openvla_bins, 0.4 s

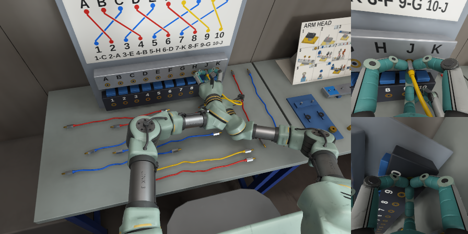R 167 -128 1038, -35 -74 58, -11 64 76, 5, tips 0 -11 132, 9 5 132, -9 5 133. L 126 -186 925, -9 -79 61, 83 -40 -40, 12, tips 0 15 132, 10 -6 132, -13 -7 133. Base. Camera 1698, 3 -57 -82

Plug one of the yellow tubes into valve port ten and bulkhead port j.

128 128 128 128 128 128 9 128 128 128 128 128 128 128 128 128 129 131 126 128 128 128 0 128 125 127 124 130 125 131 130 126 128 128 128
